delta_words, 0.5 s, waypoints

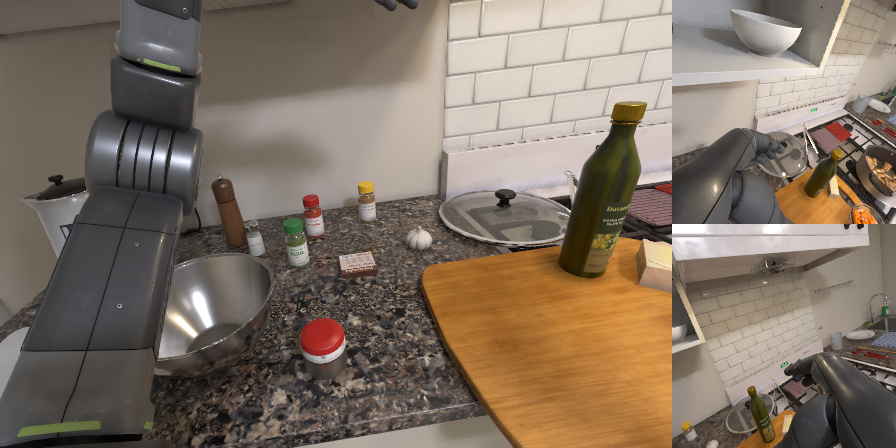R 379 -106 43, -40 54 74, 76 -26 60, 96, tips 15 -12 123, 21 106 124, 4 106 125, -13 107 122, -28 104 102. L 97 -77 373, 71 67 -20, -22 -6 -97, 96, tips 15 8 124, 21 -102 125, 4 -104 125, -13 -103 122, -28 -101 104. Head 40 20. Camera 379, -5 46 89, 99 11 0

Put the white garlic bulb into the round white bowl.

R right 1 tipaway 0 L right 66 down 83 away 37 tipaway 5 ccw 9 tipleft 11 close 1t500500500i500501500m500502500r500502500l500500499
